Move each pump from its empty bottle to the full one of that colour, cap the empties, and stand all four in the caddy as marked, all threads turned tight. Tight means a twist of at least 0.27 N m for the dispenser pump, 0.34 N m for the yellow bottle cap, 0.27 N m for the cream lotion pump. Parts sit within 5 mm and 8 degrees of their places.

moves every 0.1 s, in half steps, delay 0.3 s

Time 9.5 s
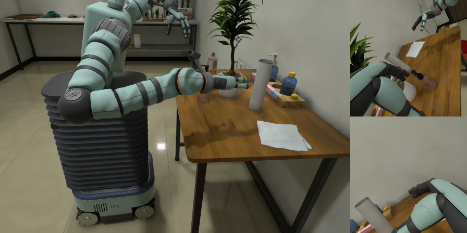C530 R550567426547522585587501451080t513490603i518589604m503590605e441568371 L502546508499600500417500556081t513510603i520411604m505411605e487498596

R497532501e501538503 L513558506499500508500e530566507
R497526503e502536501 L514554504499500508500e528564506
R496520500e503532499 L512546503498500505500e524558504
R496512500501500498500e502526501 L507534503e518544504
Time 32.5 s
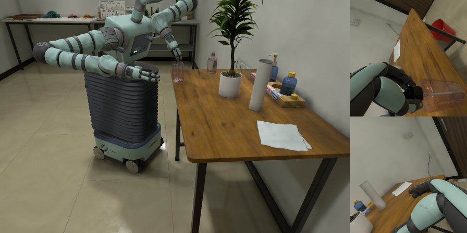C530 R477579475589521541542500409080t513490603i518589604m503590605e357564491 L502577533538590520454500589021t513479605i520445606m505446605e517515604

B498510492
B498511492
B498511491
B498512490
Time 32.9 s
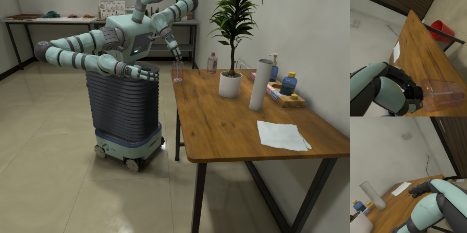C530 R476579477590521539540500408080t513490603i518589604m503590605e355564496 L502577535538591519455500589021t513479605i520445606m505446605e518515606

B498513490
B498514489
B498515489
B497516488
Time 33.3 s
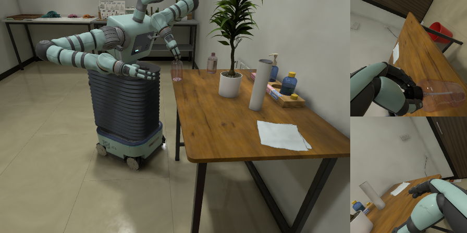C530 R473579480591521537537500407080t513490603i518589604m503590605e354564503 L501577537539590518458500591021t513479605i520445606m505446605e519515608

B497516488
B498516488
B498516487
B497516487
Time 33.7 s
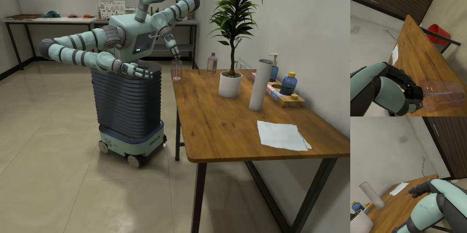C530 R470578485592521533534500406080t513490603i518589604m503590605e352564512 L500577541539590517461500592021t513479605i520445606m505446605e521515611

B497517487
B497517487
B497517487
B498517487
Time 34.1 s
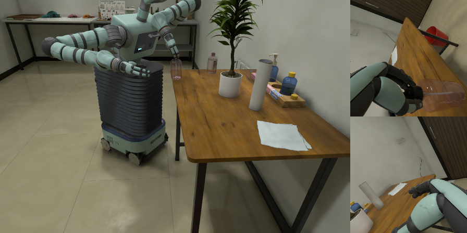C530 R467579489593521530530500405080t513490603i518589604m503590605e350564521 L499577544540590515465500594021t513479605i520445606m505446605e523515613

B498516487
B497516488
B497515488
B498515488
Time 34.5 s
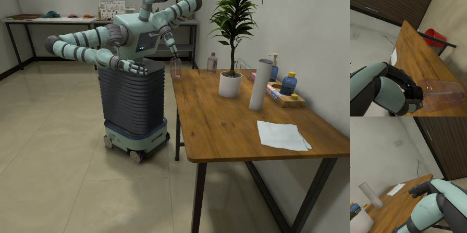C530 R465579494594521526526500403080t513490603i518589604m503590605e348564531 L499577548540591514469500595021t513479605i520445606m505446605e525515616

B498515489
B498514489
B498513490
B498512491
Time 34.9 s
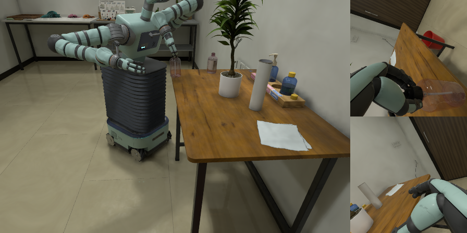C530 R462579499595521522523500403080t513490603i518589604m503590605e348564540 L498577551541590512472500596021t513479605i520445606m505446605e527515618

B498511491
B498511491
B498510493
B499508494
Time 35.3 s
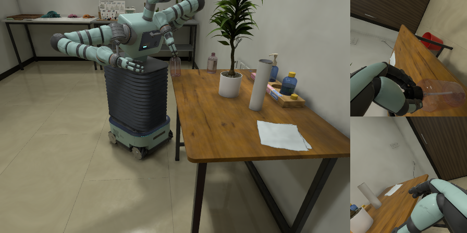C530 R460578503596521519520500402080t513490603i518589604m503590605e347564547 L498577554541590511475500597021t513479605i520445606m505446605e529515620

B499507494
B499506495
B499505496
B499504497
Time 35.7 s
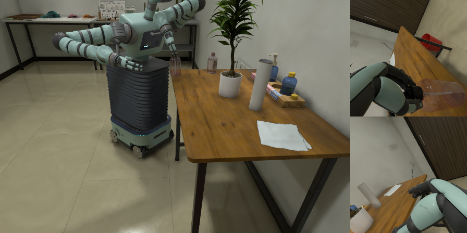C530 R459579506596521517517500402080t513490603i518589604m503590605e347564552 L498577556541591510478500597021t513479605i520445606m505446605e530515621

B500503498
hold
B500501499
hold
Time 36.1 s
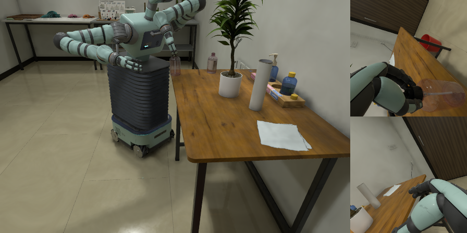C530 R459578507596521516517500401080t513490603i518589604m503590605e347564555 L498577557542590509478500598021t513479605i520445606m505446605e531515622

B500502499
B501504498
B502506496
B502506496
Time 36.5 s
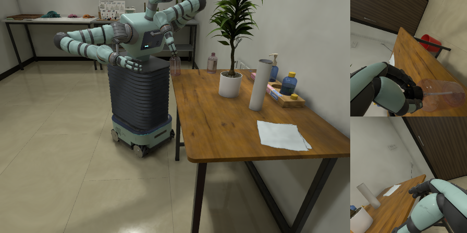C530 R458579507597521516516500401080t513490603i518589604m503590605e347564555 L498577557542590509479500598021t513479605i520445606m505446605e531515622

B502507496
B502508495
B502509494
B502510494
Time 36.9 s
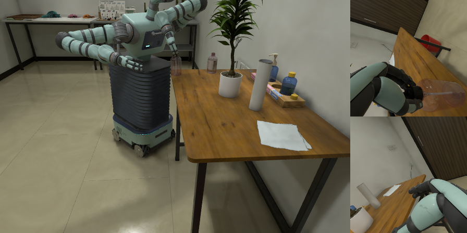C530 R459579508597521515515500401080t513490603i518589604m503590605e348564558 L500577558542591509480500598021t513479605i520445606m505446605e533515622

B503510494
B503509494
B502509494
B502509495
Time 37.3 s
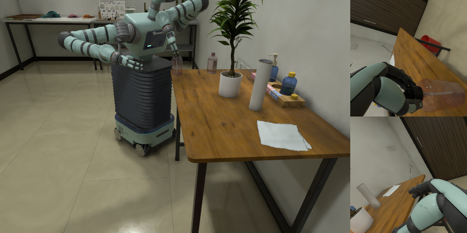C530 R460578511597521513513500401080t513490603i518589604m503590605e350564562 L501577559542590508482500598021t513479605i520445606m505446605e536515623

B503509495
B502508495
B502507496
B502506496
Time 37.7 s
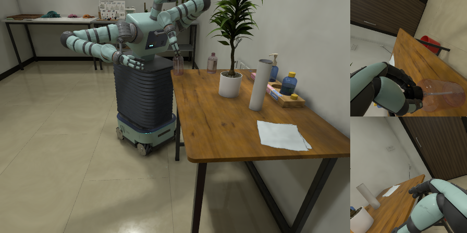C530 R461578512597521511512500401080t513490603i518589604m503590605e352564566 L503577560542590507483500599021t513479605i520445606m505446605e539515623

B501505497
B501504498
hold
hold
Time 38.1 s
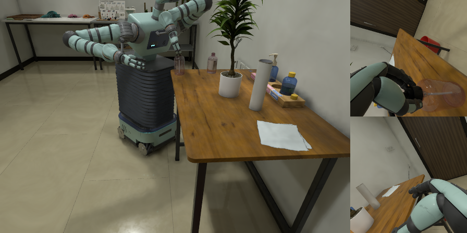C530 R462579513597521510511500401080t513490603i518589604m503590605e353564568 L504577561542591507484500599021t513479605i520445606m505446605e540515624

B500501499
B500502498
B501504498
B501505498
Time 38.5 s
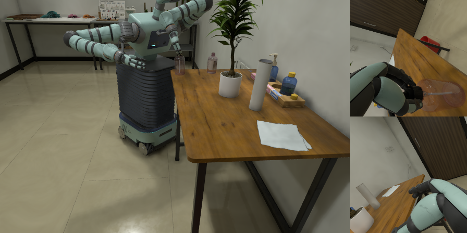C530 R462579514597521510510500401080t513490603i518589604m503590605e353564569 L504577561542590507485500599021t513479605i520445606m505446605e541515624

B502506496
B502507495
B502508495
B502509495
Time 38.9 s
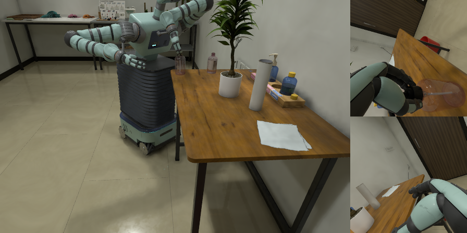C530 R462578515597521509509500400080t513490603i518589604m503590605e354564571 L505577562542591506486500599021t513479605i520445606m505446605e543515624

B502509495
B503509494
B503510494
B502510494
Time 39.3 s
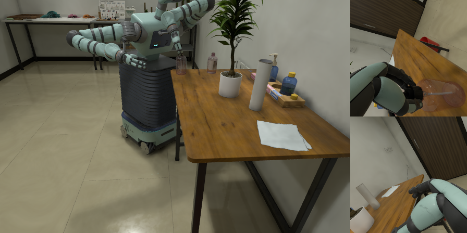C530 R463578517598521507508500400080t513490603i518589604m503590605e356564574 L507577563542590506487500599021t513479605i520445606m505446605e545515625

B502509494
B503509495
B503508495
B502507495
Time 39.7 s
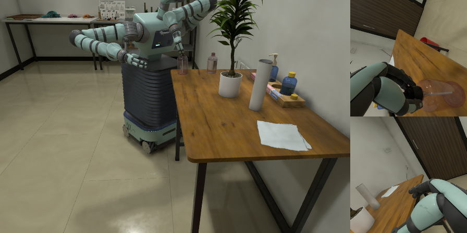C530 R464578518598521506506500400080t513490603i518589604m503590605e358564578 L509577564542591505489500599021t513479605i520445606m505446605e548515625

B501507496
B501506497
B501504498
B501502498
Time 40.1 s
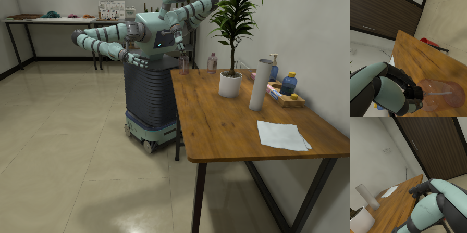C530 R465579520598521504504500400080t513490603i518589604m503590605e360564581 L510577564542590504491500600021t513479605i520445606m505446605e551515625

hold
B502506497
B505518490
B508532480
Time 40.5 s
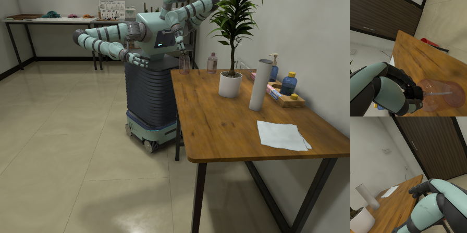C530 R465579520598521504504500400080t513490603i518589604m503590605e360564582 L511577565542591504491500600021t513479605i520445606m505446605e551515625

B511541475
B512542474
B510536478
B506522487
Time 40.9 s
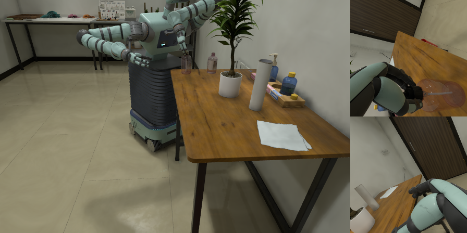C530 R469578526598521499499500400080t513490603i518589604m503590605e367564593 L517577568542591502496500600021t513479605i520445606m505446605e561515626

hold
hold
hold
hold
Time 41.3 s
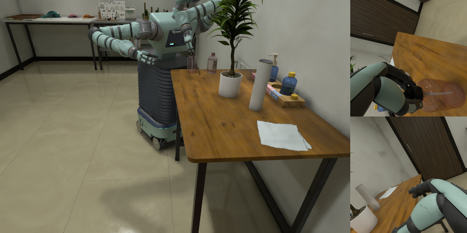C530 R473578530598521494494500400080t513490603i518589604m503590605e374564602 L523577570542591500501500600021t513479605i520445606m505446605e568515626

hold
hold
hold
hold
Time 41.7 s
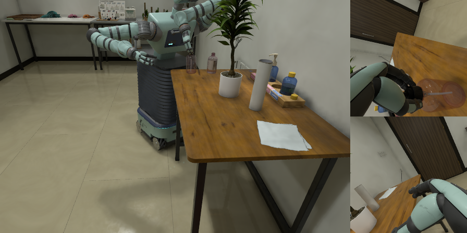C530 R472578530598521494494500400080t513490603i518589604m503590605e374564601 L522577570542591500501500600021t513479605i520445606m505446605e568515626

hold
hold
R526500511500494500500i500498501 L529496504499518502500
R550506520500488500500t500506502i500496501m500498500 L557496504501536503500
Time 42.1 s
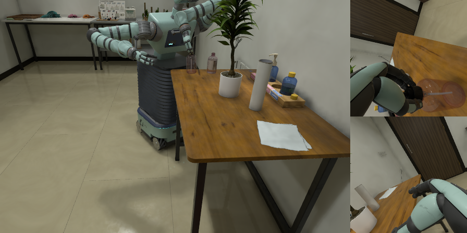C530 R472579530598521494494500400080t513490603i518589604m503590605e374564601 L522577570543590500501500600021t513479605i520445606m505446605e568515626

R572510525500484500500t500502501i500498501 L582498504503548503500
R581512530500482500500t500505501i500496501m500498500 L593498502502558505500
R588514533499480502500t500513503i500491502m500494501 L600496503502562505500
R594514535499478502500t500502500i500499500m500499500 L601496504503564503500
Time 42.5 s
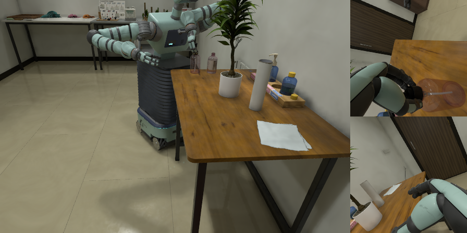C530 R482581533598520502502500400080t513493604i518586605m503588605e376567594 L532577570540591491524499597021t513479605i520445606m505446605e586523632

R594516535500478500500t500497499i500503499m500499500e557544427 L597496504503562503500
R594516535500478500500e564548430 L591496503502556505500
R596516536500478500500e574536428 L579498500502548505500
R596516536499478502500e577528429 L566502499501540503500
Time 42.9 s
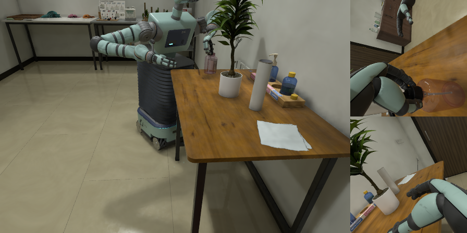C530 R503585541596520517518500402074t513497605i518583606m503586606e387576579 L554577570529593476567498574021t513479605i520445606m505446605e609539649

R596516536499476502500 L545514502500524500500
R595516533500476500500 L523526503500510500500
R590514534500478500500 L508526501500502500500
R588514533499480502500 L501520503t502483495i498510497m500507497
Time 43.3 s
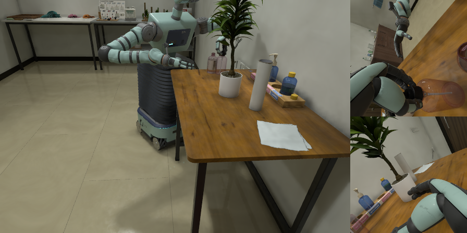C530 R525589549592521534534500406079t513493604i518585605m503585605e403584565 L568579569518594470586500552021t513479605i520445606m505446605e614547657

R581514530499482502500 L498508504t501494499i499503499m500503499
R571512527500484500500 L499500502500498500500t500501500i500499500m500499500
R561510525502486501500 L499498502t500501500i500499500
R552508521499488502500 Lt500501500i500498500m500498500
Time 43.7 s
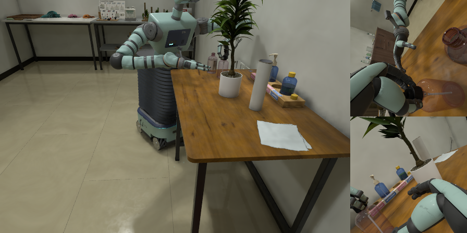C530 R544593556586521547549499413079t513493604i518585605m503585605e422590556 L570583569518594470586500551022t513480605i520444606m506446605e615550657

R543506517499490502500e549490483 Lt500502500i500498500m500497500
R534504513500492500500e539488487 Lt500505500i500494500m500493500
R518500508e523494493 Lt500508500i500491500m500490500
Re510498498 Lt500506500
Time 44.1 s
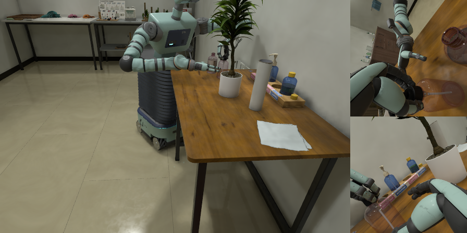C530 R556596560580521556557500418079t513493604i518585605m503585605e434590552 L570584569518594470586500552027t513482605i520442606m506443605e614550657

Lt500503500
Li500499500
hold
hold
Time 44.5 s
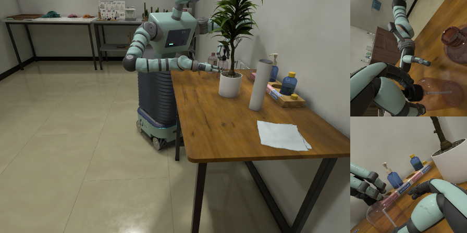C530 R559596561580521557558500419079t513493604i518585605m503585605e437589551 L570584569518594470586500552043t513488605i520433606m506433606e614550657

L497496501t500499500
R498496499
hold
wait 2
R514498517
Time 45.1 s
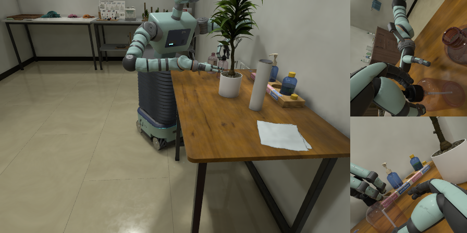C530 R559596561580521557558500419079t513493604i518585605m503585605e437589551 L569583569518594470586500552042t513488605i520433606m506433606e614550657

R531496534
R540496538
R541498536
R536496532
R531496525t500504500i500497500m500498500
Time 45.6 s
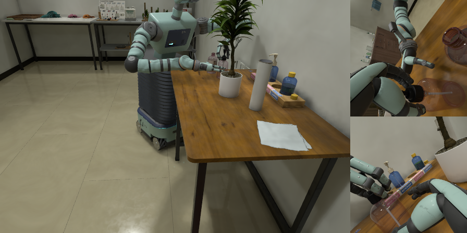C530 R563596565580521557558500419079t513493604i518585605m503585605e443594552 L569583569518594470586500552042t513488605i520433606m506433606e614550657

R524496520t500506500i500494500m500496500
R519496517t500506500m500496500
Rt500506500i500495500m500496500
Rt500506500i500495500m500495500
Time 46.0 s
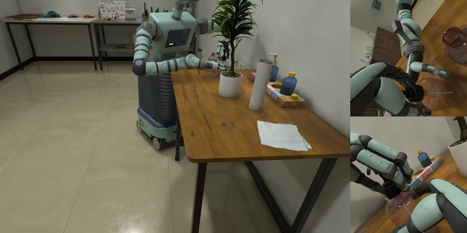C530 R571596571579521557558500419075t513496604i518583605m503584605e451598554 L569583569518594470586500552042t513488605i520433606m506433606e614550657

R499496502t500506500i500495500m500495500
Rt500506500i500495500m500495500
Rt500506500i500495500m500495500
Rt500505500i500495500m500495500
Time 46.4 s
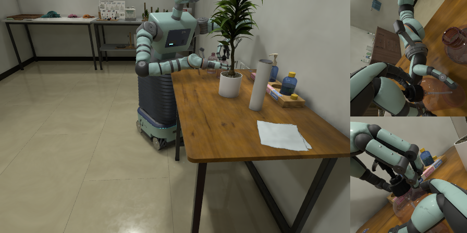C530 R573596573580521557558500419061t513503604i518576605m504579605e453599555 L569583569518594470586500552042t513488605i520433606m506433606e614550657

Rt500505500i500495500m500495500 L499496502500502500500
Rt500505500i500499500m500495500 L499498502496504498500t500499500i500501500m500501500
Rt500499500i500501500m500495500 L498500505479502488500
Rm500495500 L496502509460502476500
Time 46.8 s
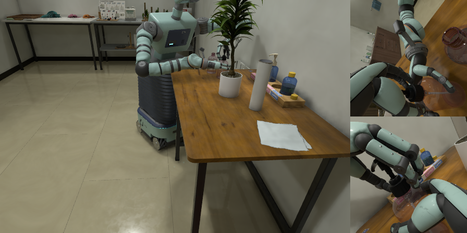C530 R573596573580521557558500419049t513509604i518570605m504573605e453599555 L569583569518594470586500552042t513488605i520433606m506433606e614550657

Rm500495500 L495502511451502472500
Rm500495500 L495502511451500472500t500503500i500498500m500498500
Rm500494500 L495502511451500472500t500504500i500497500m500496500
Rt501520497i500487499m500494498 L494502508455502473500
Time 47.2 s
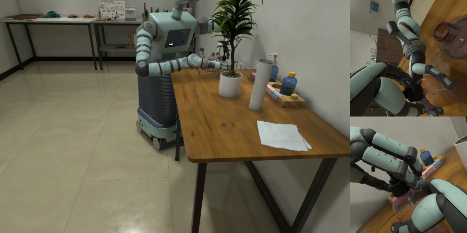C530 R573596573580521557558500419047t513509604i518571605m504566606e453599555 L570584569528583451587500550041t513487605i520434606m506434606e617553663

R499502502t503540489i499475495m500489496 L495500506471500483500
R497506501t505550478i499467490m500483493
R498508499t505545479i499470491m500482493 L500498500498500499500
R500512500
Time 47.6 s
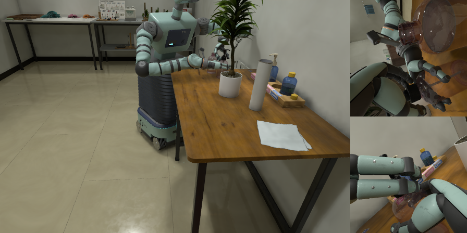C530 R573596573580521557558500419039t513513604i518566605m504564606e453599555 L569584570541555428587500549047t513491605i520431606m506431605e618563668

Rt504542481
hold
Rt504543480m501484494
hold
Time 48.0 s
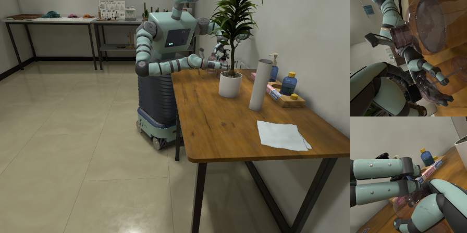C530 R573596573580520557558499419034t514517603i517564604m503563605e453599555 L569584571542553426587500550048t513491605i520431606m506430605e618564669

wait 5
L499498497t500495500i500505500m500505500
L497498497
Lt500495500i500505500m500505500
L498498499t500495500i500506500m500505500
